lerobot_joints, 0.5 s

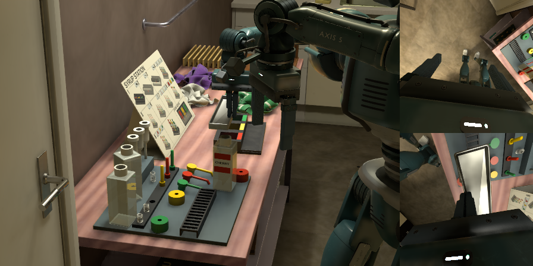R joints 116 106 -117 133 -96 94 -32, 265 -409 228, -1 0 -100, 87 -50 0, 2. L joints 126 44 -103 98 117 -98 53, 437 202 438, 0 0 -100, 0 -100 0, 110. Torso joints 462. Base. Camera 909 1178 884, -30 -87 -39, -95 33 0
{"right_j1.pos": 115.9, "right_j2.pos": 106.1, "right_j3.pos": -116.6, "right_j4.pos": 132.7, "right_j5.pos": -96.1, "right_j6.pos": 93.9, "right_j7.pos": -32.2, "right_grip.pos": 2, "left_j1.pos": 126.0, "left_j2.pos": 43.5, "left_j3.pos": -103.5, "left_j4.pos": 97.9, "left_j5.pos": 117.1, "left_j6.pos": -98.3, "left_j7.pos": 53.3, "left_grip.pos": 100, "t1.pos": 462.1, "forward.pos": 0.0, "left.pos": 0.0, "turn_left.pos": 0.0}

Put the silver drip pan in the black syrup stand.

{"right_j1.pos": 112.9, "right_j2.pos": 125.2, "right_j3.pos": -111.2, "right_j4.pos": 124.0, "right_j5.pos": -102.8, "right_j6.pos": 96.0, "right_j7.pos": -60.1, "right_grip.pos": 0, "left_j1.pos": 125.9, "left_j2.pos": 43.6, "left_j3.pos": -103.5, "left_j4.pos": 98.0, "left_j5.pos": 117.0, "left_j6.pos": -98.1, "left_j7.pos": 53.3, "left_grip.pos": 100, "t1.pos": 463.6, "forward.pos": -0.2, "left.pos": -0.2, "turn_left.pos": 0.0}
